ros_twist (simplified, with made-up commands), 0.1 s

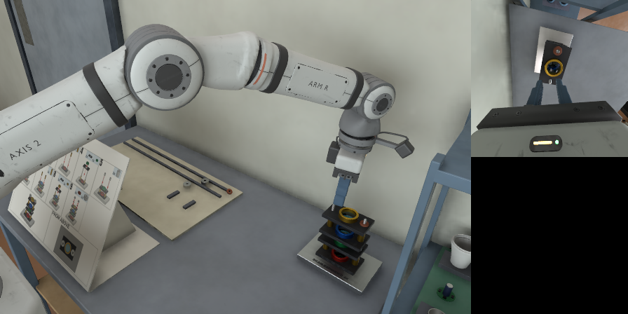R 698 -327 180, -2 6 -100, -96 -28 0, 27. Base. Camera 93 -557 629, 65 57 -51, 66 -75 0

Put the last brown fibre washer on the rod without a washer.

twist: {linear: {x: 0.024, y: 0.234, z: -0.012}, angular: {x: 0.26, y: 0.12, z: -0.19}}
gripper: {position: 0.027}
cmd_vel: {linear: {x: 0.000, y: 0.000}, angular: {z: 0.00}}
